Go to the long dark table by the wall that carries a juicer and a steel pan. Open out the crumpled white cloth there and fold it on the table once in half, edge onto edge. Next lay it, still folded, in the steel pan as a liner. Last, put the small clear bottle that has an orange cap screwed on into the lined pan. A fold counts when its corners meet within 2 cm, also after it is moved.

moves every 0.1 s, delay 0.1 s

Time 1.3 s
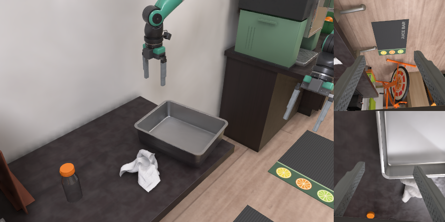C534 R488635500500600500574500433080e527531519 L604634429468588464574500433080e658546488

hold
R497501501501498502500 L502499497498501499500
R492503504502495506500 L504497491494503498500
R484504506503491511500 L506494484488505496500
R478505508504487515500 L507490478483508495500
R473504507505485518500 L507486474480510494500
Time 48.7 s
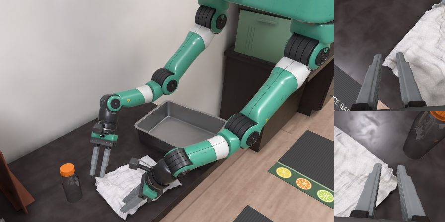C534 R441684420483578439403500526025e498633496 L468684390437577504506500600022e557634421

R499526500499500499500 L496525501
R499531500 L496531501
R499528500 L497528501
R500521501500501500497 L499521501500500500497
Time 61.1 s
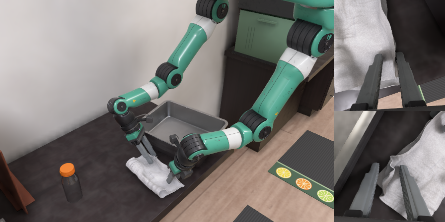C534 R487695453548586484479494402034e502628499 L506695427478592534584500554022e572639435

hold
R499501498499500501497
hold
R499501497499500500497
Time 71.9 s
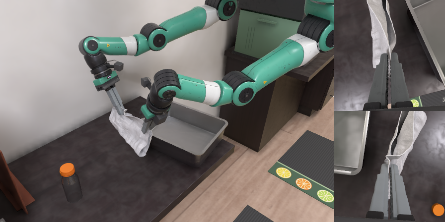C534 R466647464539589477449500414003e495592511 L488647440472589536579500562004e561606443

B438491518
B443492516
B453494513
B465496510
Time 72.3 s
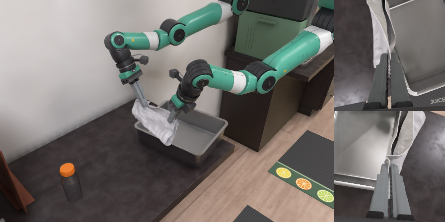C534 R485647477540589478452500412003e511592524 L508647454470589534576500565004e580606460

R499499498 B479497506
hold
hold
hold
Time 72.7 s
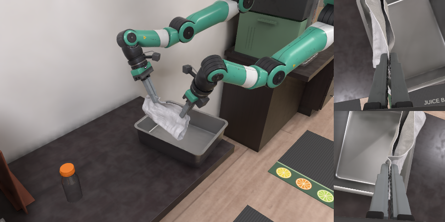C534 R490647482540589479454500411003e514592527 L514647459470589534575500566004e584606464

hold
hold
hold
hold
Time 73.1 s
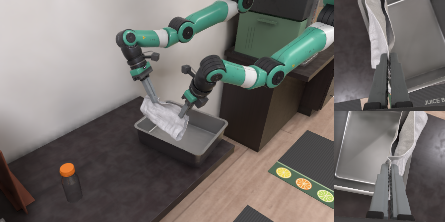C534 R490647481540589479454500411003e514592527 L514647458470589534575500566004e584606463

hold
hold
hold
R505508505499498498500 L505508504
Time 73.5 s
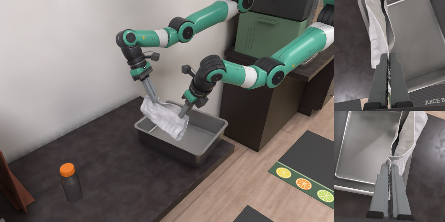C534 R490647481540589479454500411003e514592527 L514647458470589534575500566004e584606464

R511518510498495496500 L511518509
R517534517498491494500 L518534516
R521545521498489494500 L522546520
R520553521499490497500 L521554520
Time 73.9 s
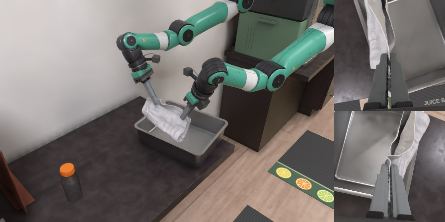C534 R493653484545587480459500409003e515598529 L517653461470589534575500566004e588615467

R518557518501492502500 L519557518
R516556517501494504500 L517556516500501500500
R516554517501496504500 L517554517500502500500
R518550519 L518550519500503500500
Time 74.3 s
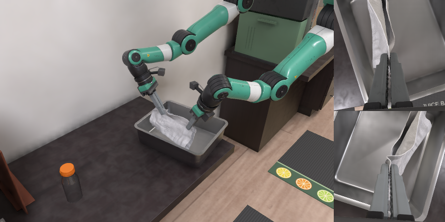C534 R499670490546587484467500406003e520611533 L523670467470589534575500566004e595625471

R519547521 L519546521500504500500
R520541522501501501500 L520541522499504499500
R519536521502503503500 L520536521498505499500
R518531520503506506500 L519530520498505498500
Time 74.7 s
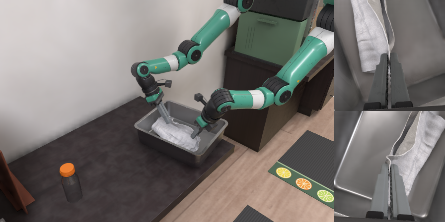C534 R505684496545588485467500405003e527623538 L529684473472589535578500563004e601632476

R517526518504507509500 L517525519497505498500
R515521516503507509500 L515520516
R512515512503505508510 L512515512498503498510
R507508508502504505508 L507509508499502499508
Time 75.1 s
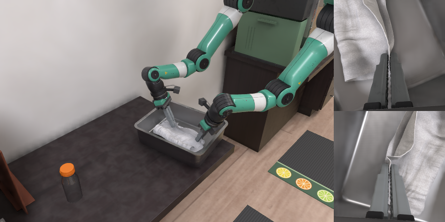C534 R509691501537592485462500408003e535632542 L533691478475591534580500559004e604635479

R504502504501502503519 L503503504499501499519
R501499501 L501498501
R500497500500500500500 L500496500
hold
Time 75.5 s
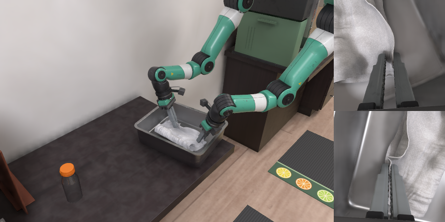C534 R511693503532594485459500409008e540636545 L535693480476591533581500558022e606636481

hold
hold
hold
hold
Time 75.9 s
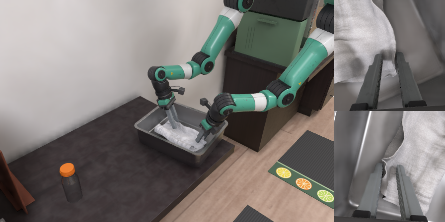C534 R511693503533593485459500409022e540636545 L535693480476591533581500558023e606636481

hold
R500497500499499497500 L500498500
R500494500498497494500 L500495500
R500490501496494489500 L500490500
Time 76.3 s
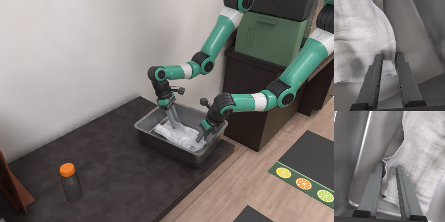C534 R511692503534593485459500409022e539635544 L535692480476591533581500558023e606636480

R499486501495492485500 L500486500
R499484501494491482500 L500484500
R499481501493492481503 L500483501
R500481500492496481500 L500484500500501500500
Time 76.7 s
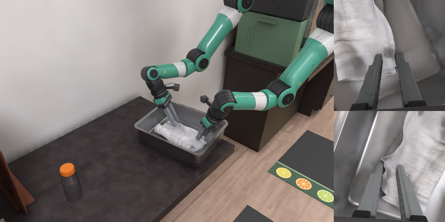C534 R511689503549586484467501406022e530628542 L535688480476591533581500558023e606636480

R500482500492502482505 L500485501500502500504
R500485500492509484500 L500487500
R499487500493514485500 L500488500500503500507
R499489500493517486500 L500490500
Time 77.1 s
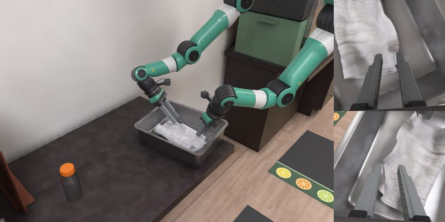C534 R511683503564573476465499406027e522621544 L535684480476591533582501557023e605636480

R499489500494517487503 L501491500500503500508
R499491500495515488500 L500492500
R499493500496512491500 L500493500500502500500
hold
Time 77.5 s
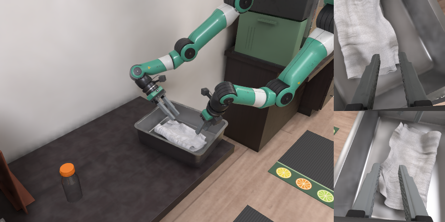C534 R510680503567562460449500414030e520621548 L535681480477591534584500555031e604635480

R499497500498504497500
R500499500
hold
hold
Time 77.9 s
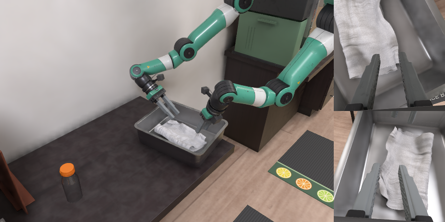C534 R510679503567559455445500417030e520621549 L535680480478591534584500554031e603635480

hold
R498502498503501503497 L501501501
R496504495506502507500 L502503501500501500500
R493507491509503512497 L503505502501502500500
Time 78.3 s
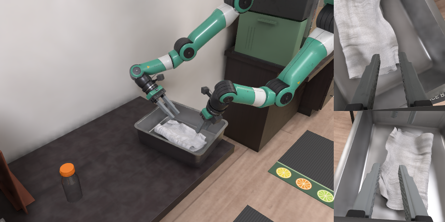C534 R510679503567560456445500417027e521623549 L535680480478591534584500554031e604635480

R491510489512505515500 L504506502
R489511487514506518497 L505507503500502500500
R487511487515507519500 L505507503500502500497
R487510487515507520497 L505508503500502500497
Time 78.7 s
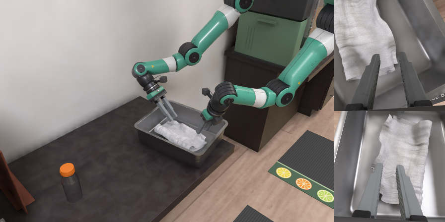C534 R508682500556573460441501419022e526627548 L536682481478591535585500553031e604635480

R487511487515506520500 L505508503500503500500
R487514487514506519497 L504511503
R488518489512505517500 L504514503500502499500
R492522492509504512497 L503516502
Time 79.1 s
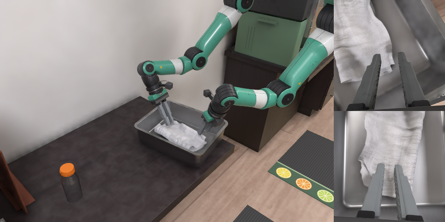C534 R503686496535589472435501424016e533630543 L538685482479591535587500550028e606636481

R495524496 L502516501
R498522499502501503497 L501514500
R499518500 L500511500
R500511500500500501497 L500507500
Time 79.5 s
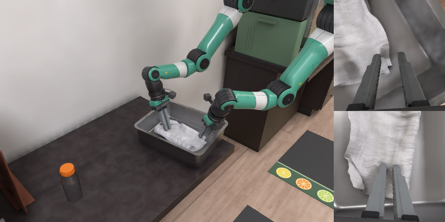C534 R502693494527593476433501426009e534631541 L539690482481591536587499550028e606637481

R500506500 L500504500
R500502500500500500497
L500501500500500501497
hold
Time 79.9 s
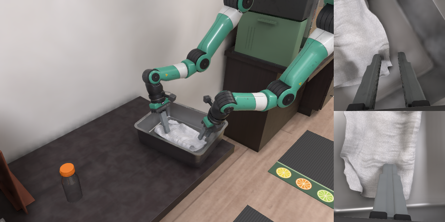C534 R501695494526594476433500426000e534631541 L539691482481591536587499550028e606637481

hold
L500500500500500500497
hold
L500500500500500500497
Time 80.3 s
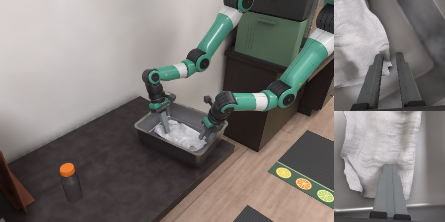C534 R501695494527593476433500426000e534631541 L538691482480591536587500550021e607637481

hold
L500500500500500500497
hold
L501500500500500500497
